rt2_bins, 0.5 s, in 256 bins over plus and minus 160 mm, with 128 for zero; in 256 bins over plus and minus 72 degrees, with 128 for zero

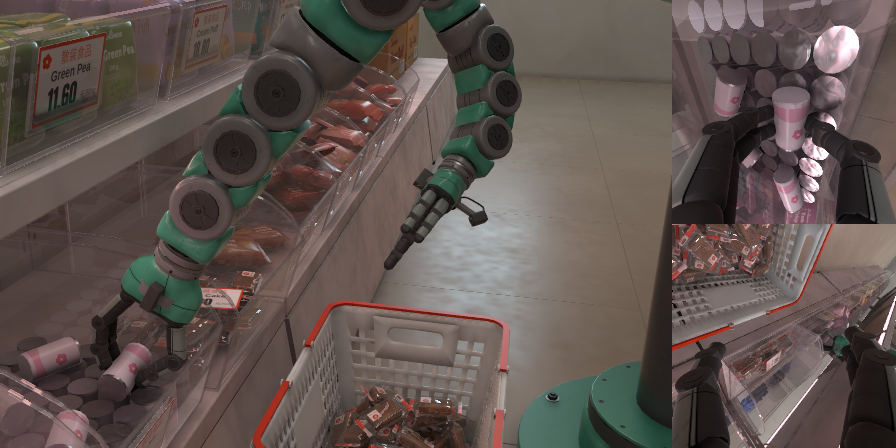R 484 38 134, 50 67 -55, -24 72 65, 126, tips 0 -75 145, 12 74 146, -12 74 147. L 804 388 105, 49 0 -87, -86 14 -48, 30, tips 0 30 146, 12 -17 147, -12 -16 147. Camera 469 1210 593, 9 -94 -34, -99 -11 1

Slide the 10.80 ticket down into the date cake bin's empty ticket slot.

0 128 128 128 128 128 128 0 128 128 128 128 128 128 128 128 128 128 128 130 128 128 128 152 128 133 129 128 118 128 128 117 128
